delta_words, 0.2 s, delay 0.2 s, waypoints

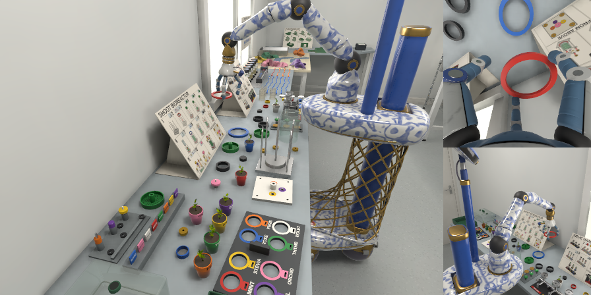R 17 399 1316, -6 100 1, -97 -6 -23, 111, tips 0 -57 147, 59 30 148, -59 30 148. Base. Camera 602, -1 48 88, 100 2 0

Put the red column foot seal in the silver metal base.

R right 61 up 24 near 100 cw 12 tipleft 4 close 14t500500500i489498501m511498501 B500500500
